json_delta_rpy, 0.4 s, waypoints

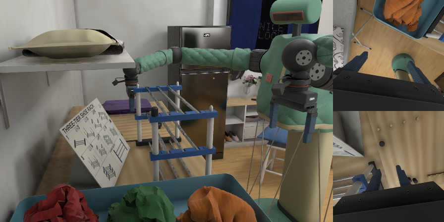R 855 -225 177, 3 0 -100, -5 -100 0, 42. L 529 562 305, 0 0 -100, 13 -99 0, 110. Base. Camera 1060 1151 590, -27 -92 -30, -96 28 -1

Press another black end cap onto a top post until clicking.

{"right": {"position": {"x": 50.6, "y": 11.8, "z": -84.6}, "rotation": {"roll": 0.4, "pitch": 2.0, "yaw": 0.0}}, "left": {"position": {"x": 0.3, "y": 0.1, "z": -0.3}}}
